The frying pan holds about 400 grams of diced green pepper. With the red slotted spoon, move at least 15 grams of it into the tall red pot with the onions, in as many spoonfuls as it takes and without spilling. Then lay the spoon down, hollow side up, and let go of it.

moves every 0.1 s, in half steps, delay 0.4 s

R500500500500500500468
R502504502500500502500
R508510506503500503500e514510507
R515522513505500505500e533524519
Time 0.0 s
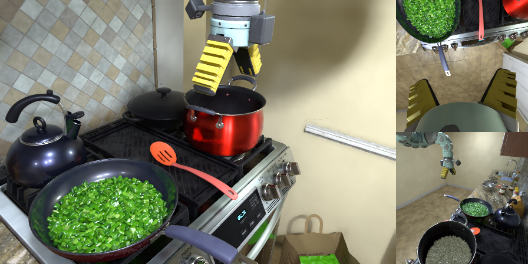C528 R515539365501600500562500579087e552484350

R525534521509500510500e552534531
R535548529512500516500e574540545
R543560537515500519500e588544560
R543570546517500523500e587538558
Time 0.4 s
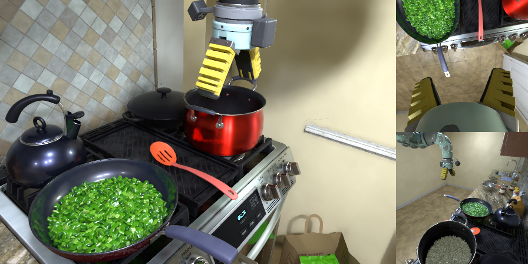C528 R516541366498600502562499579074e555486352

R537578547518500527500e577530540
R529582545519500529500e561534523
R518582543519500529500e544542515
R511582541519500529500e532552522
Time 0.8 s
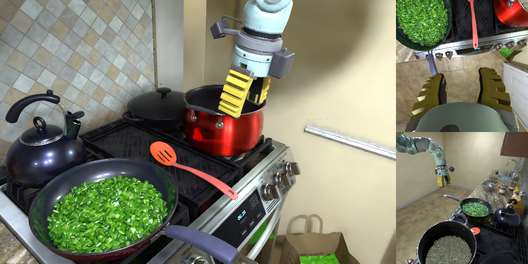C528 R524554374485598513561499579056e572495363

R505578538518500527500e518554533
R500570535517500523500e503548532
R495556532515502521500e492540520
R495544522510500516500
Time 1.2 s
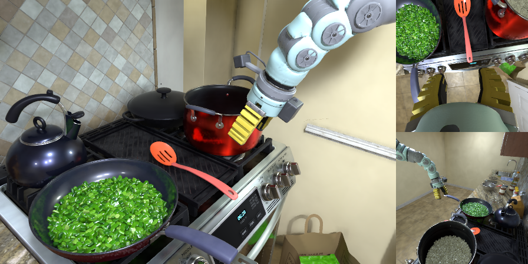C528 R529572383466590527562499579056e582505367

R499530513506500509500
R497516507503500505500
hold
hold
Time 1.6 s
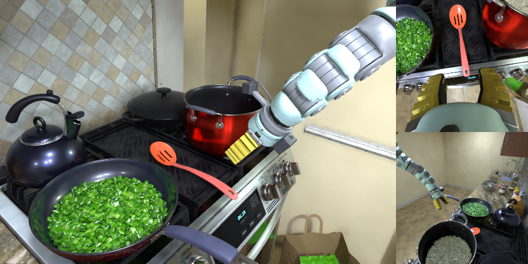C528 R529585390454580537562499578056e581514372

R502502500
hold
hold
R500504500
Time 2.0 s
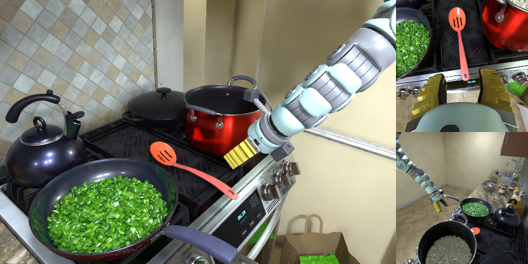C528 R528587390452579539562500578056e580515373

R500514500e500514498
R500530500e502530498
R502546500e500544500
R500554500e495548503
R500552500e497546503
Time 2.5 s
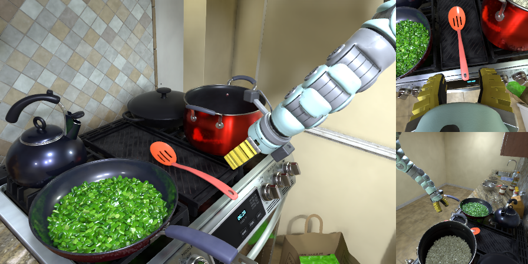C528 R528588390452579539562500578056e579516373

R500546500e500544500
R500540500e502542500
R500532500e507536496
R500516500e507522496
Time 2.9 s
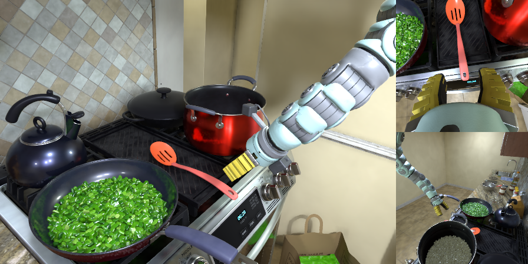C528 R528598390452579539562499578056e578526373

Re503506497
hold
hold
hold
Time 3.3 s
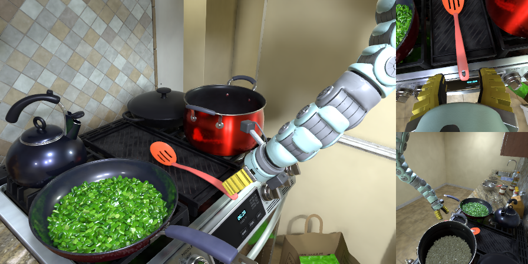C528 R528606390452579539562500578056e580534373

hold
hold
hold
hold
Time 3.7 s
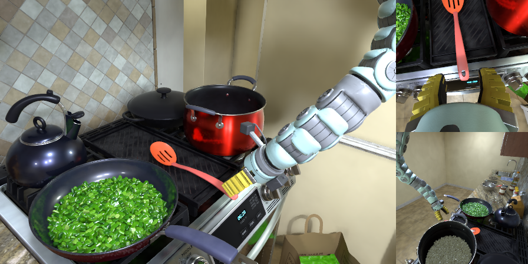C528 R528606390452579539562500578056e580534373

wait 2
R498506500
R495514503
R490524509
R487532513
R483536514498498500500
R485536514
R490528510
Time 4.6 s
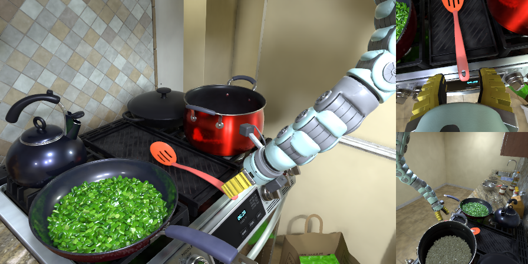C528 R528608391452579539562499578056e577535374

R495518505
R497508503
hold
hold
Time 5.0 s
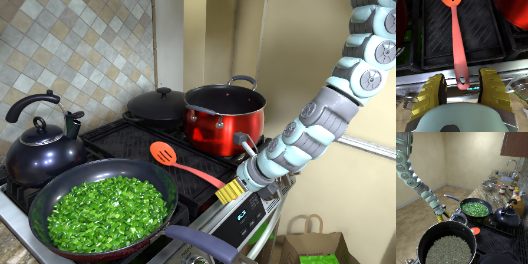C528 R524616394451578538561500579056e569539379

hold
hold
R502504500500500500490
R502506500500500500460
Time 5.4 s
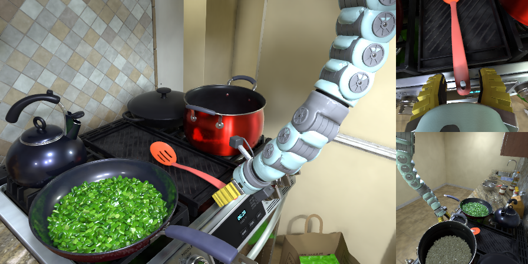C528 R524617395451579538561500579056e567540379

R500502500500500500460
R498500500500500500460
R500500500
R500500500500500500460
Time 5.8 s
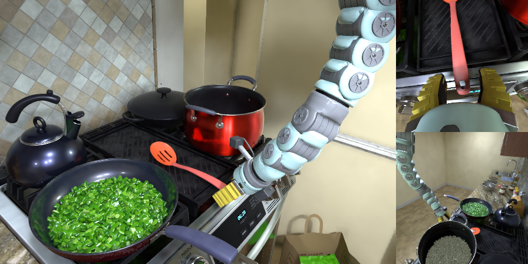C528 R524618395451579538562500579056e567540379

R500500500500500500460
R500500500500500500463
hold
hold
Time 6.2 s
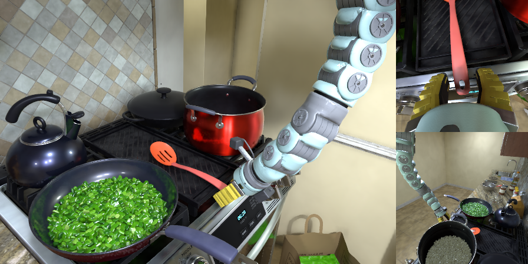C528 R524618395451579538562500579041e567540379

hold
hold
hold
R498502500
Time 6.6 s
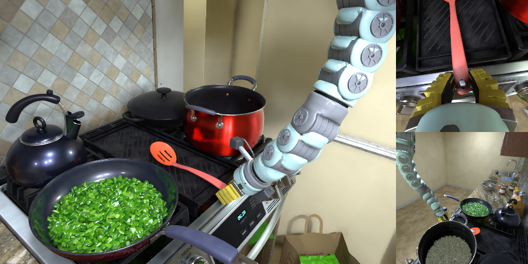C528 R524618395451579538562500579025e567540379

R498494500
R498484500
R500470502
R498458502
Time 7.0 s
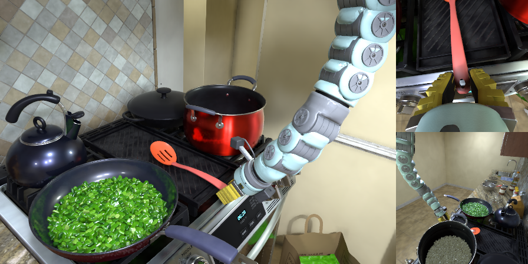C528 R524618395451579538562500579023e567540379

R503462503
R500472502502500502500
R500486502
hold
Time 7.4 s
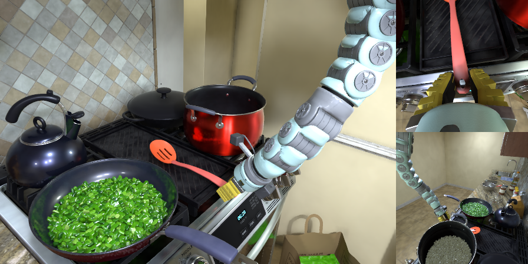C528 R524613394452579537562500579023e573537377

R496498501
hold
R500498498
R500490490498500498500
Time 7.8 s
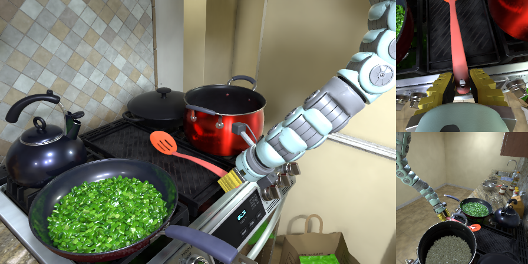C528 R524608395452579538562500579023e575536375

R497478478493500497500
R495460458488502494500
R494444440483500489500
R492432428480500486500
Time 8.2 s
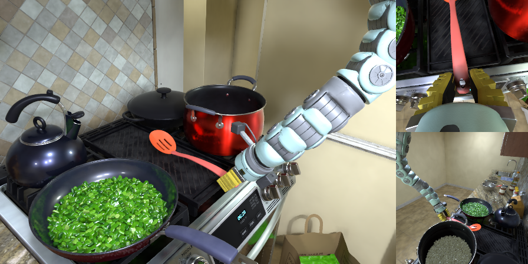C528 R524608394452579538562500579023e576535374

R488426421478500484500
R488424419476500483500e486450466
R486422419474500483500e478450468
R484420422474500483500
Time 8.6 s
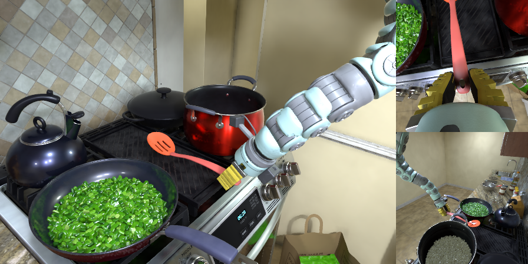C528 R523598384457585529562505578023e578528368

R483422424473500481500e464460475
R481422424473500480500e457474481
R476424421471502480500
R471438425469504480500
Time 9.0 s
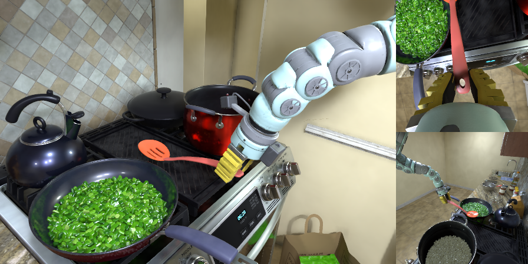C528 R519580368468594513564512576023e574516360

R464452430467508483500
R460468439467510483500
R457484446467512483500
R456494452468514485500e436500496
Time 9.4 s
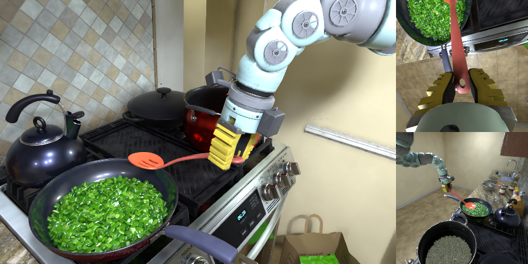C528 R514564352481598492567519572023e563510354

R460500460468514487500e442508507
R463506474473512488500e451504509
R468510485477510491500e459498507
R477520499487506495500e471502509
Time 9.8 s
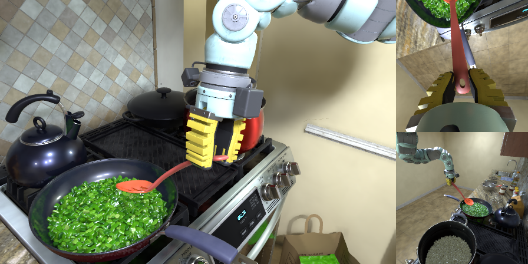C528 R506559339492595470575526561023e548508350

R485526514e481514515
R487526525
R487520532
R487514534502500500500
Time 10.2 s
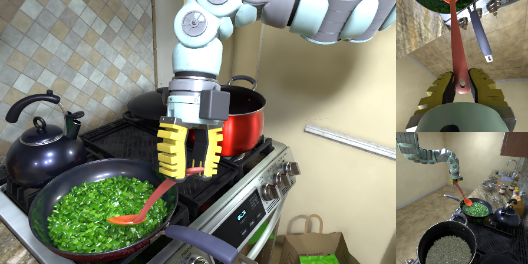C528 R498560333496588453582530549023e539508352

R486508536504498499500
R486504536
R484504538504500499500
R484506538
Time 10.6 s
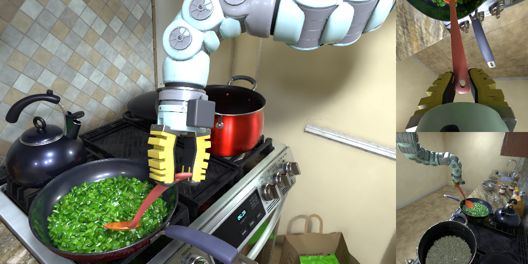C528 R495565339495588453582530549023e536512356

R484506537504500499500
R486506536504500501500
R487506534504498501500
R491510533506496501500
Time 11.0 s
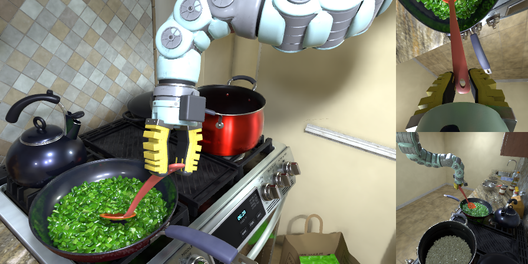C528 R492566346496589454581530551023e532513361

R494514528509494502500
R499522523515492505500
R504528516520490506500
R511538504527486508500
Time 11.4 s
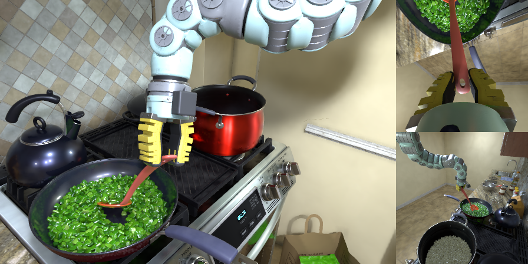C528 R489567354495590457580529553023e529515365

R519546492531484509500
R524552486533484511500
R524554488533486511500
R522554487534488513500
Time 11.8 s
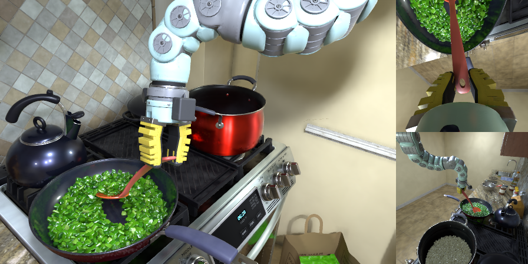C528 R489573358494595468575525562023e531518364

R523554484534490513500
R523546483534492515500
R521536483530492516500
R518510481523494513500
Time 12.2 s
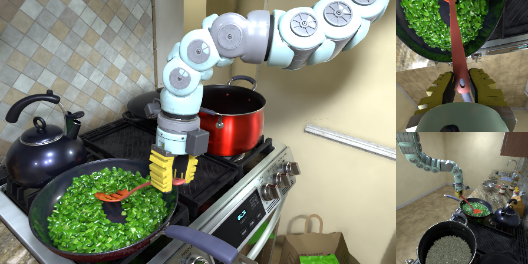C528 R493584356489599492565513575023e539522359

R514486482519498510500
R514478482515498511500
R517478486515498511500
R522478489517498512500
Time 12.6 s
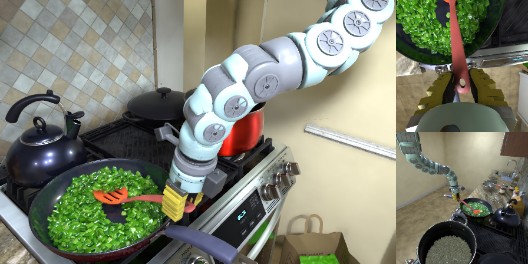C528 R498593353479597515559500581023e545525355

R520478489518498514500
R521480491515498513500
R519480494513498513500
R516486498512498509500
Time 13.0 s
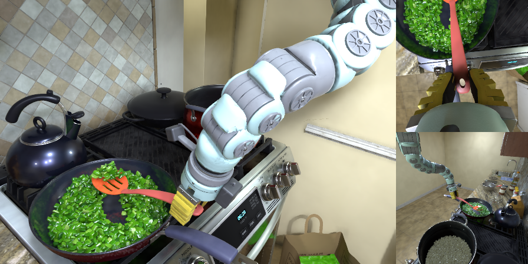C528 R502589349471592525558496581023e551524351

R512492499510500506500
hold
R500498500
hold
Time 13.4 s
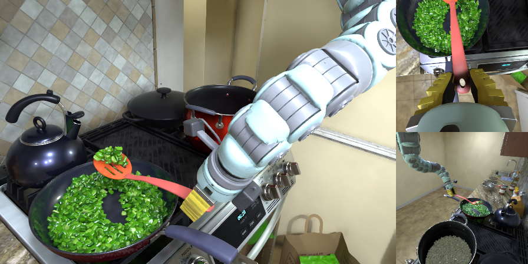C528 R506584348462586535557492582023e558523350

R500500500
hold
R500500500500498502500
hold
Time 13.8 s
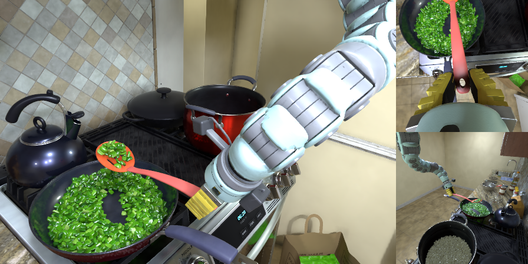C528 R507583348461584537557491581023e558523349

hold
R500496500
R500490500e498492500
R500478500e498478500
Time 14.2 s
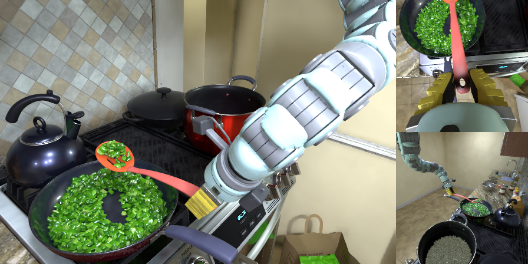C528 R507584348460584537557491582023e559523350

R500464500e498466500
R500454500e500458500
R500446500e502452500
R500444500e503452497
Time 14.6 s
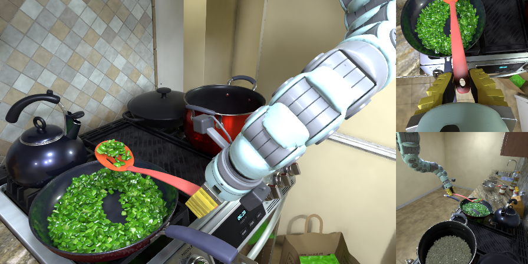C528 R507582348460584537557491582023e559521350

R500452500e500456498
R500458500e498458500
R500456500e498458500
R500456500e498458500
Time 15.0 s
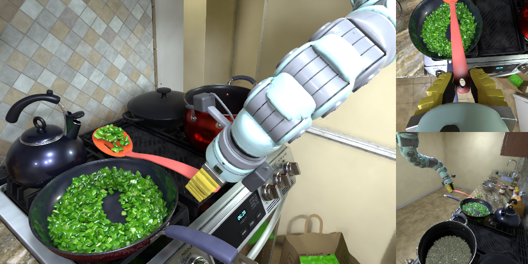C528 R507571348460584537557491582023e559511349

R500458500e498458500
R500458500e498458500
R500456500e500456498
R500456500e500456498
